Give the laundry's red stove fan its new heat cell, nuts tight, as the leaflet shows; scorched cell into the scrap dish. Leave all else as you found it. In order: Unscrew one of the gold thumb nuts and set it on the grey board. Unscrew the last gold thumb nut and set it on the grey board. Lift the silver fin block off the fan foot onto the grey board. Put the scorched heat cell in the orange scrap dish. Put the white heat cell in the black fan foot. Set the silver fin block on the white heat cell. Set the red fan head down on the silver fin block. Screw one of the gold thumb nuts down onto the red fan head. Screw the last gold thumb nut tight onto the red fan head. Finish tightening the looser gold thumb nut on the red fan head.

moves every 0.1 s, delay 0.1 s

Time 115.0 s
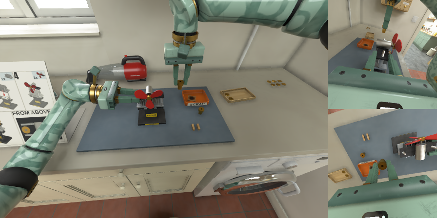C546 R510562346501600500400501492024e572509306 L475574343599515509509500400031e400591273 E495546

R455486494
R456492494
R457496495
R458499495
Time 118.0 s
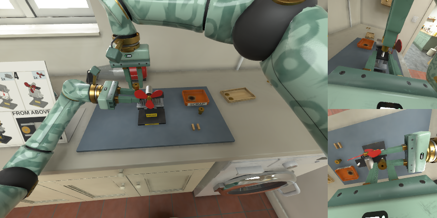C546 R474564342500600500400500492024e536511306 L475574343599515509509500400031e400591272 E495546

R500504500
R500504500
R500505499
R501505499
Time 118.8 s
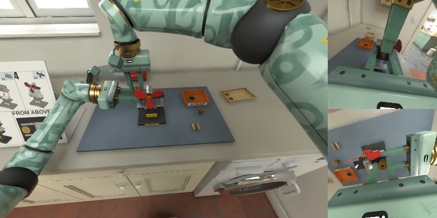C546 R474567342500600500400500492024e537513307 L475574343599514509509500400031e400591272 E495546

R500500499500517500500
R500500499500535500500
R500500499500551500500
R500500499501559500500
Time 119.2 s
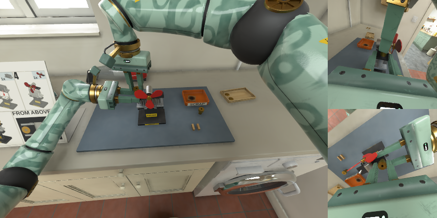C546 R474567342500600500404500529024e537513307 L475574343599514509509500400031e400591272 E495546

R500500499501560500500
R500500499501561501500
R500500499501561501500e504506503
R500500499501562500500
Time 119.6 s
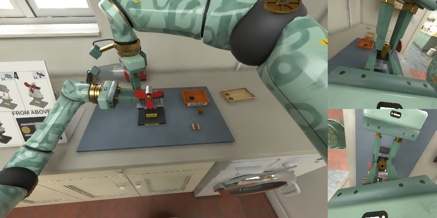C546 R474567342500600500461500592024e537514307 L475574343599514509509500400031e400591272 E495546

R500500500500562500500
R500500499501561500500
R500500499501561500500
R500500499501562500500
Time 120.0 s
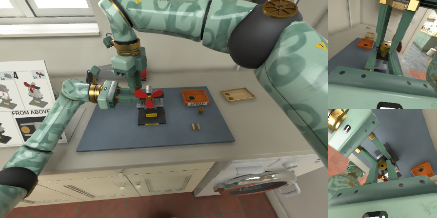C546 R474567342500600500548500588024e537516307 L475574343599515509509500400031e400591273 E495546

R500500499501561500500
R500500499501561500500
R500500499500561500500
R500500499500561500500e500508502
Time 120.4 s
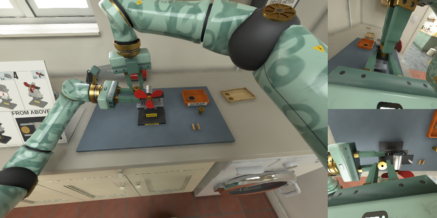C546 R474567342500600500599500517024e537517308 L475574343599514509509500400031e400591272 E495546

R500500499500561500500
R500500499500561500500
R500500499500561500500 L501500499
R500500499500562500500
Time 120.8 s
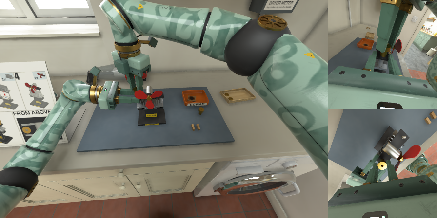C546 R474568342500600500575500434024e538520309 L475575343599514509509500400031e400591273 E495546

R500500499501561500500
R500500499501562500500
R500500499500561500500
R500500499500562500500
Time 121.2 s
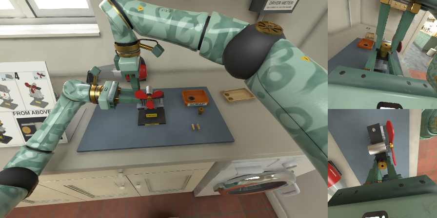C546 R474568342500600500495500400024e537522309 L475575343599514509509500400031e400591272 E495546

R500500499501556500510
R500500499501530500507
R500500499500498500500
R500499499500468500500
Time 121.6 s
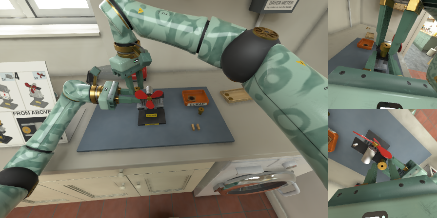C546 R474568342500600500441500420031e537525310 L475575343599514509509500400031e400591272 E495546

R500499499500449500500e501498500
R500499500500440500500
R500499500499439500500
R500499500499438500500
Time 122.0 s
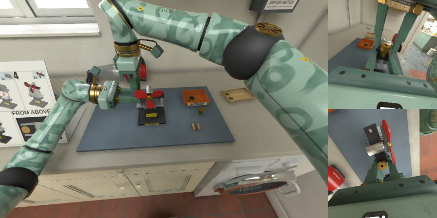C546 R474567342500600500509500400031e538523310 L475574343599514509509500400031e400591272 E495546

R501500499500438500500
R501500499500438500500
R500499500500439500500
R500499500500439500500
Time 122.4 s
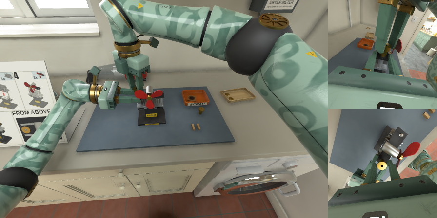C546 R474568342500600500584500445031e538520309 L475574343599514509509500400031e400591272 E495546

R500499499500439500500
R500499499500438500500
R500499500500438500500
R500500500500438500500
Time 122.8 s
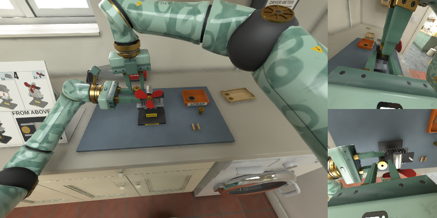C546 R474567342500600500595500532031e537517308 L475574343599514509509500400031e400591272 E495546

R501500500500439500500
R501499499499439500500
R500499499499439500500
R500499499500440500500
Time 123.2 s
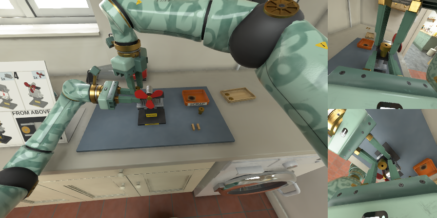C546 R474567342500600500535500594031e537515307 L475574343599514509509500400031e400591272 E495546

R500499499500439500500e500499500
R501499500500438500500
R500500500499438500500
R500500500500439500500
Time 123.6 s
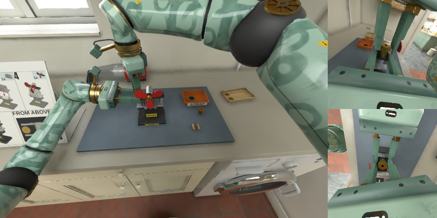C546 R474568342500600500448500586031e537515307 L475575343599514509509500400031e400591273 E495546

R500499499500439500500
R501499499500439500500
R500499500500444499469
R500500500500470499500
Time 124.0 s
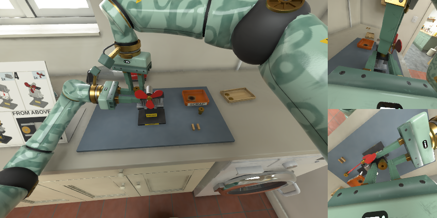C546 R474568342500600500401500515031e537514307 L475575343599514509509500400031e400591273 E495546

R500500499500502500500
R500500499500532500500
R500500499500551500500
R500500499500560500500
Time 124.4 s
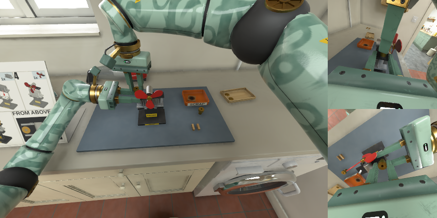C546 R474568342500600500404500527024e537513307 L475575343599514509509500400031e400591272 E495546

R500500499500562500500e501506502
R500500499501561500500
R500500499501561500500
R500500499501562500500
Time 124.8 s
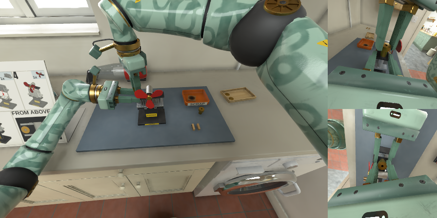C546 R474567342501600500461500592024e537514307 L475574342599514509509500400031e400591272 E495546

R500500499501561501500
R500500499501562501500
R500500499501562500500
R500500499501561500500
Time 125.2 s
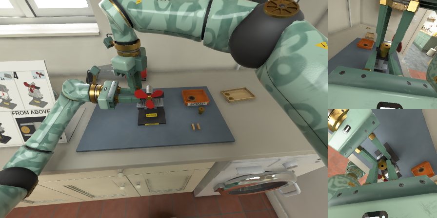C546 R474567342500600500548500588024e537516307 L475574343599514509509500400031e400591272 E495546

R500500499501561500500
R500500499501561500500e500507502 Le500499500
R500500499500562500500
R500500499500561500500
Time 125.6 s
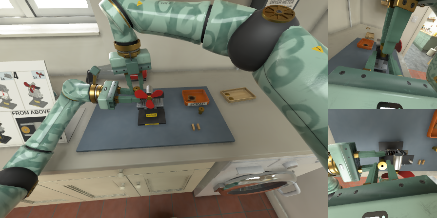C546 R474567342500600500598500517024e538517308 L475574343599514509509500400031e400591272 E495546

R500500499500561500500
R500500499500562500500
R500500499500562500500
R500500499500561500500
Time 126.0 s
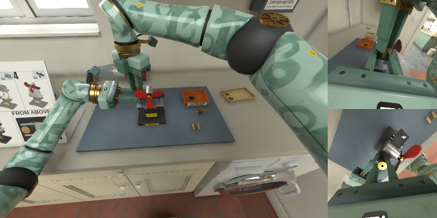C546 R474568342500600500575500434024e538520309 L475574343599514509509500400031e400591272 E495546

R500500499501561500500
R500500499501561500500
R500500499500562500500
R500500499500562500500e498510502
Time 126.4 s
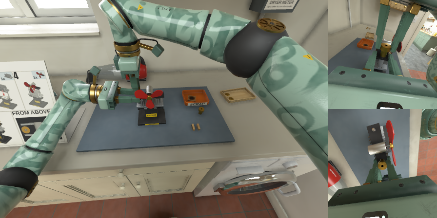C546 R474568342500600500507500400024e538521309 L475574343599514509509500400031e400591272 E495546

R500500499501557500500
R500500499501537501500
hold
R500500499500502500500
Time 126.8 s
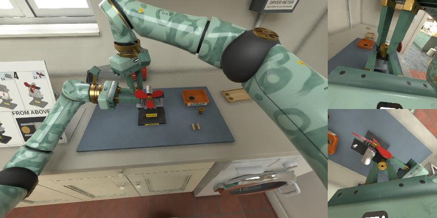C546 R474568342500600500435500424024e537525310 L475574343599514509509500400031e400591272 E495546

hold
hold
R500500499500493500510
R500500499500483500507
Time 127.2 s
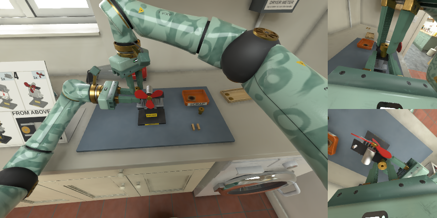C546 R474568342500600500435500424025e537525310 L475574343599514509509500400031e400591272 E495546

R500499500500465500500
R500499500500449500500
R500499499500441500500
R501499499500440500500
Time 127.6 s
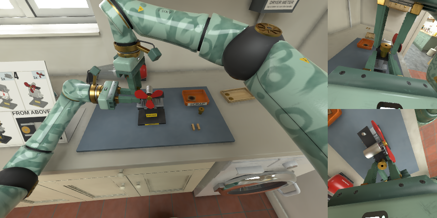C546 R474568342500600500487500401031e538523310 L475574343599514509509500400031e400591272 E495546

R501499500500439500500
R500499500500439499500
R500499499500438499500
R500499499500439500500
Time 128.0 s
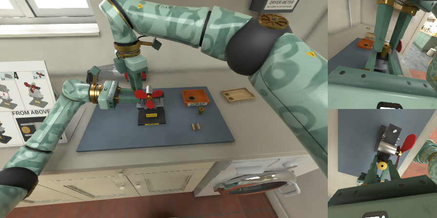C546 R474568342500600500570500428031e538520309 L475574343599514509509500400031e400591272 E495546

R501499500499439500500
R500500500499439500500
R500500499500439500500
R500499499500439500500e501498499
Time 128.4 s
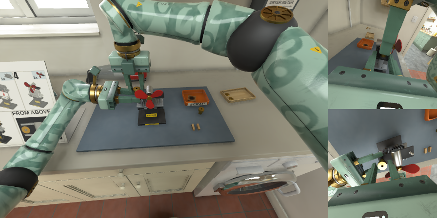C546 R474568342500600500600500509031e537518308 L475574343599514509509500400031e400591272 E495546

R501499500500438500500
R500500500499439500500
R500499499499439500500
R500499499500438500500
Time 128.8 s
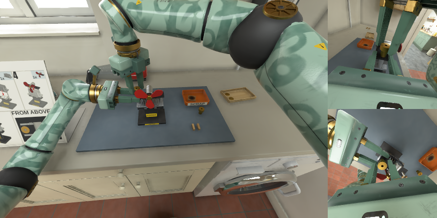C546 R474567342500600500555500583031e537516308 L475574342599514509509500400031e400591272 E495546

R500499500500438500500
R500499500499440500500
R500500499499440500500
R501500499500439500500
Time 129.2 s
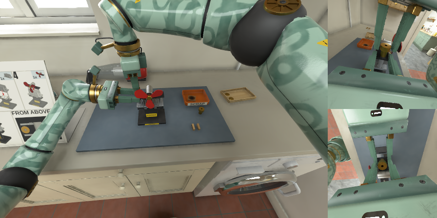C546 R474567342500600500469500595031e537514307 L475574342599514509509500400031e400591272 E495546

R501499500500438500500
R500499500499439500500
R500500499499439500500
R500500499500445500469
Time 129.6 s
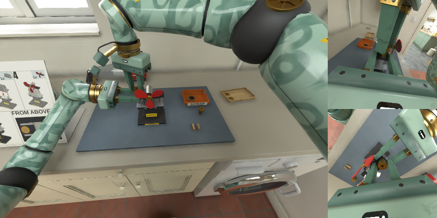C546 R474567342500600500406500535031e537513306 L475574343599514509509500400031e400591272 E495546

hold
R500499500500502500500
R500499500500532500500
R500499499500552500500e500504502
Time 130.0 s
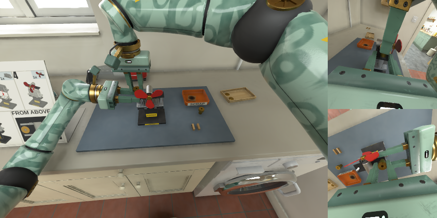C546 R474567342500600500400500509023e537513306 L475574343599514509509500400031e400591272 E495546

R500499499501560500500
R500499499501561500500
R500499499500562500500
R500499499500562500500
